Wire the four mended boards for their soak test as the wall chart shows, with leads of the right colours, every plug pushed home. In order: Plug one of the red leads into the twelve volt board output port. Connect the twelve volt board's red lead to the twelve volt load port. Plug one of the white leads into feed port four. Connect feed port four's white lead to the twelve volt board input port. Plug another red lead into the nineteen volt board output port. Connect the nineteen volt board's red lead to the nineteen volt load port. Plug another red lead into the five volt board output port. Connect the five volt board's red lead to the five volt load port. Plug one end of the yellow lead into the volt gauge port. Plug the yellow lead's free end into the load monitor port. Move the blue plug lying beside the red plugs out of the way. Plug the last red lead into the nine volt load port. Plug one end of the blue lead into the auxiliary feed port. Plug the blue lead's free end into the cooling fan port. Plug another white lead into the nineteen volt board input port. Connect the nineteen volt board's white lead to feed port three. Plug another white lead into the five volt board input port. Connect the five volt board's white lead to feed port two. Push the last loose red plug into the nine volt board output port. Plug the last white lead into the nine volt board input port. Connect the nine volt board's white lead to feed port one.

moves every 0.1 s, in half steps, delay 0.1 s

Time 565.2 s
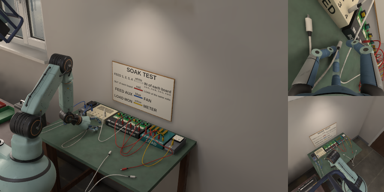C527 R427780675561562550579461452020t500493646i532519650m493505646e390655637

Ri490494499
Ri489494498
Ri489494498
Ri490494497
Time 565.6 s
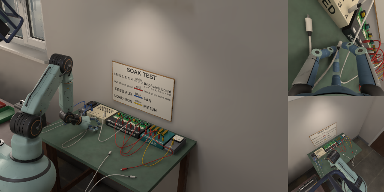C527 R427780675561562550579461452010t500493646i521512650m493505646e390655637

Ri490494497
R500498500i491495497
R500496500i490494497m503498499
R500496500t500502499i490494496m504498498
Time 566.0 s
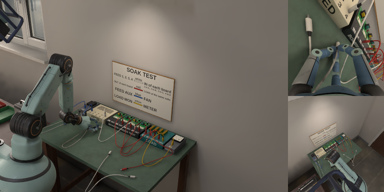C527 R427780675561562550579461452003t500493646i511506648m493504646e390655637

R498492501t500503498i490494495m506498497
R492468506499496507500t500504497m508498496
R484440513497492514500t500505497i491495496m510499496
R486416513497490519500t500506497m511499495
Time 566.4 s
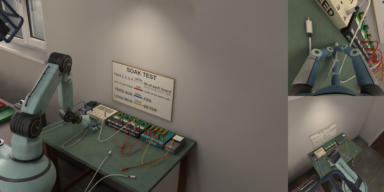C527 R427777676559563551580462454002t500492646i510505648m493503646e389651634

R492398512496488521500
R503388507495486519500
R514390503495486518500
R533396497493490514500
